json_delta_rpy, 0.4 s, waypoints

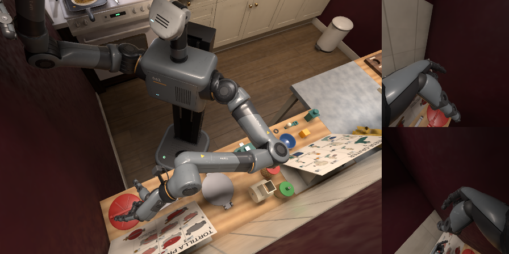R 457 -153 838, 39 80 -46, 91 -42 5, 18, tips 17 23 124, 26 70 125, 6 44 75, -13 40 67. L 588 36 377, -1 -81 -59, -99 -5 9, 71, tips 17 13 122, 29 -105 124, 6 -44 75, -13 -40 67. Base. Camera 604 226 1070, -43 -12 -89, -34 94 4

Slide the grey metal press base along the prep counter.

{"right": {"position": {"x": 0.3, "y": 3.3, "z": 0.8}, "rotation": {"roll": 0.0, "pitch": 0.0, "yaw": 0.5}, "thumb": {"thumb_x": 0.0, "thumb_y": -0.3, "thumb_z": 0.0}, "index": {"index_x": -0.6, "index_y": 0.5, "index_z": 0.4}, "middle": {"middle_x": 0.0, "middle_y": 0.0, "middle_z": 0.1}, "ring": {"ring_x": 0.0, "ring_y": 0.0, "ring_z": 0.1}}, "left": {"position": {"x": 0.5, "y": 2.8, "z": -0.2}, "rotation": {"roll": -0.1, "pitch": 0.0, "yaw": 0.0}, "thumb": {"thumb_x": 0.0, "thumb_y": -0.3, "thumb_z": 0.1}, "index": {"index_x": 0.1, "index_y": 0.0, "index_z": 0.0}, "middle": {"middle_x": 0.0, "middle_y": 0.0, "middle_z": -0.1}, "ring": {"ring_x": 0.2, "ring_y": 0.0, "ring_z": -0.1}}, "base": {"forward": -49.3, "left": -0.1, "turn_left": 0.1}}
